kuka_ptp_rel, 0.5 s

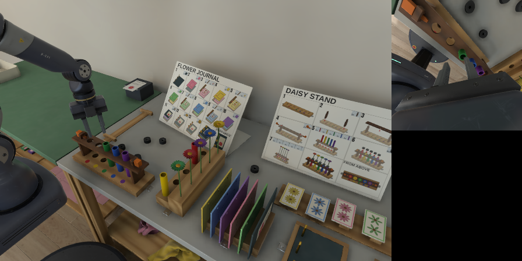R joints 2 19 115 -9 50 123, 358 -36 184, -7 -13 -99, 88 -48 0, 37. Torso joints 548. Base. Camera -54 -744 727, 66 45 -60, 55 -84 -2

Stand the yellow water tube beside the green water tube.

PTP_REL {A1 -0.32, A2 -0.45, A3 0.03, A4 0.02, A5 0.39, A6 -0.37}
SET_base({forward 0.0, left -3.8, turn_left 0.00})
